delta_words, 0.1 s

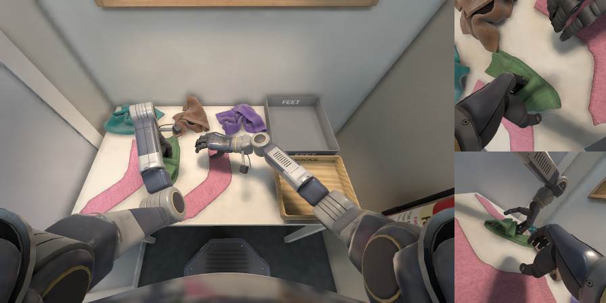R -89 643 391, -56 82 11, -80 -57 17, 50, tips 15 14 125, 21 79 126, 4 79 125, -13 80 122, -27 82 110. L -259 660 346, -12 73 -67, -13 -68 -72, 63, tips 15 -10 124, 21 -84 125, 4 -91 125, -13 -84 122, -28 -86 109. Base. Head 0 58. Camera 1508, 0 85 53, 100 0 0

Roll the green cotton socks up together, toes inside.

R right 0 close 1t500500500m500500500l500500500 L up 9 tipaway 6 cw 1 tipright 1 open 1t500501500i500500500m500501500r500500500l500499500 B500500500
